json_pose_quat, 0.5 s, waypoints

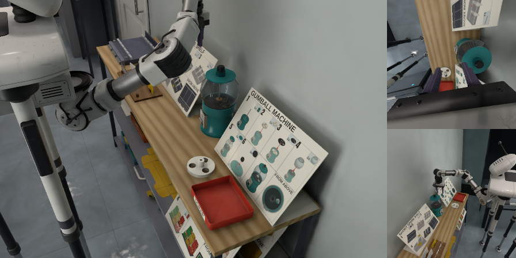R 709 133 396, -1 0 -100, 99 15 -1, 50. Camera 197 -964 909, 34 72 -60, 91 -42 0
{"arm": {"position": [0.709, 0.133, 0.396], "rotation": [0.002, -0.651, -0.759, 0.003], "gripper": 0.050}}

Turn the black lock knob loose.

{"arm": {"position": [0.808, 0.101, 0.356], "rotation": [-0.005, -0.824, -0.567, 0.002]}}
